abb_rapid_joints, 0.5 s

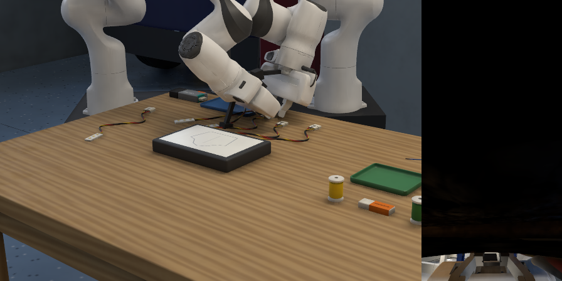R joints 15 38 24 104 44 49 59, 525 98 19, -39 60 -70, -84 -54 0, 20. L joints 22 11 10 143 69 10 -95, 504 133 17, 21 -36 -91, -86 -50 0, 31. Camera 2221 7 520, -95 -2 -32, -1 100 -3
T_ROB_R: MoveAbsJ [14.5,38.0,23.8,103.7,43.6,49.1,58.8], vmax, fine, tool0;
T_ROB_R: g_MoveTo 19.7;
T_ROB_L: MoveAbsJ [22.2,11.4,9.7,142.8,68.8,10.3,-95.1], vmax, fine, tool0;
T_ROB_L: g_MoveTo 30.7;

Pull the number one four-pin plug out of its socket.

T_ROB_R: g_MoveTo 0.0;
T_ROB_L: MoveAbsJ [22.6,11.8,9.6,142.2,67.7,10.1,-93.7], vmax, fine, tool0;
T_ROB_L: g_MoveTo 0.0;
